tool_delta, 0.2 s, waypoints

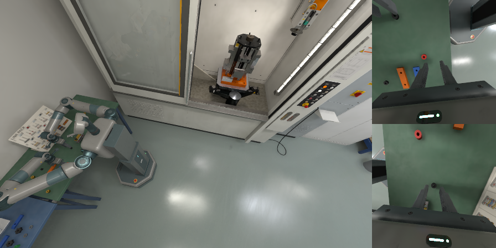R -1185 1403 543, 0 100 0, -98 0 19, 37. L -1110 1383 350, 0 100 1, 98 0 -19, 39. Base. Camera 1460, 5 85 52, 100 -5 0

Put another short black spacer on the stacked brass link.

R500500510500501500500 L500500500500500500500 B500500500
